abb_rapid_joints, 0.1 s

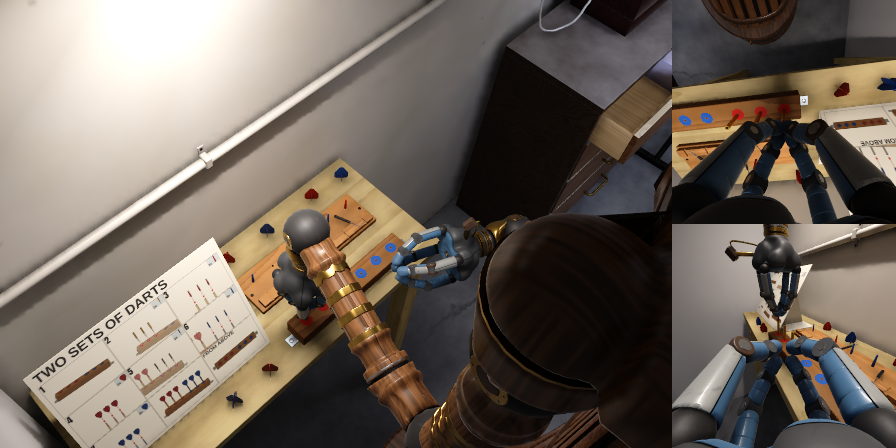R joints -53 -23 36 73 127 -62 5, 442 -77 110, 42 91 -2, 64 -31 -71, 15, tips 0 -17 179, 17 0 179, 0 17 179, -17 0 179. L joints -13 -1 -1 103 0 -102 -39, 520 136 123, 0 0 -100, -61 79 0, 0, tips 0 8 179, 9 -3 179, -3 -10 179, -9 2 179. Torso joints 711. Base. Camera 46 575 1431, 37 -40 -84, -70 -71 3
T_ROB_R: MoveAbsJ [-52.8,-23.5,35.9,73.2,127.2,-61.9,4.9], vmax, fine, tool0;
T_ROB_R: g_MoveTo 14.9;
T_ROB_R: Set_thumb [0.0,-17.4,179.0];
T_ROB_R: Set_index [17.3,0.4,179.2];
T_ROB_R: Set_middle [-0.3,17.1,179.1];
T_ROB_R: Set_ring [-17.1,0.1,178.9];
T_ROB_L: MoveAbsJ [-12.7,-0.6,-0.6,102.5,0.1,-101.6,-38.8], vmax, fine, tool0;
T_ROB_L: g_MoveTo 0.0;
T_ROB_L: Set_thumb [0.0,8.1,178.7];
T_ROB_L: Set_index [8.8,-2.5,179.4];
T_ROB_L: Set_middle [-2.8,-9.8,179.4];
T_ROB_L: Set_ring [-9.0,1.7,178.9];
Set_torso [711.4];
Set_base [0.0,0.0,0.0];

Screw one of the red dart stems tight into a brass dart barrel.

T_ROB_R: MoveAbsJ [-52.9,-23.5,35.9,73.2,127.1,-61.9,5.0], vmax, fine, tool0;
T_ROB_R: g_MoveTo 15.3;
T_ROB_R: Set_index [17.6,0.4,179.3];
T_ROB_R: Set_middle [-0.3,17.2,179.2];
T_ROB_R: Set_ring [-17.4,0.1,179.1];
T_ROB_L: MoveAbsJ [-12.7,-0.4,-0.6,101.8,0.1,-101.7,-62.7], vmax, fine, tool0;
T_ROB_L: Set_thumb [-3.0,-2.5,172.9];
T_ROB_L: Set_index [-5.2,1.0,171.4];
T_ROB_L: Set_middle [0.5,7.2,169.4];
T_ROB_L: Set_ring [7.0,-1.5,168.9];
